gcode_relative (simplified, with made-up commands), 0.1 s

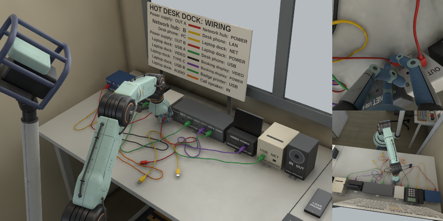R 612 221 19, 22 9 -97, 89 39 24, 24, tips 0 29 102, 13 8 147, -13 8 147. Base. Camera -497 -860 1179, 59 56 -58, 65 -76 -7

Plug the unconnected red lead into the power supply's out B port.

G91 G1 X0.0 Y0.2 Z-2.2 A0.0 B0.0 C0.0 S23.9
